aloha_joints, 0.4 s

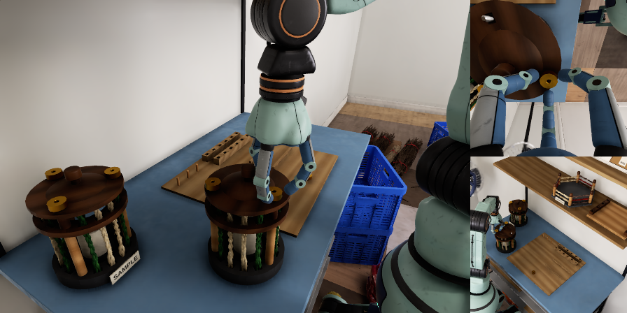R joints -41 -12 121 -8 63 -106, 241 194 1000, 0 0 -100, -87 49 0, 33, tips 0 -25 146, 21 12 146, -22 12 147. Torso joints 154. Base. Camera 103 558 1258, 44 -77 -47, -87 -50 0
[-0.714, -0.216, 2.107, -0.144, 1.107, -1.857, 0.23, 0.000, -0.025, 0.146, 0.021, 0.012, 0.146, -0.022, 0.012, 0.147, 0.154, 0.000, 0.000, 0.000]

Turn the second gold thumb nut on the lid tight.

[-0.713, -0.208, 2.125, -0.149, 1.081, -2.768, 0.14, 0.000, -0.020, 0.146, 0.017, 0.010, 0.146, -0.016, 0.009, 0.147, 0.154, 0.000, 0.000, 0.000]
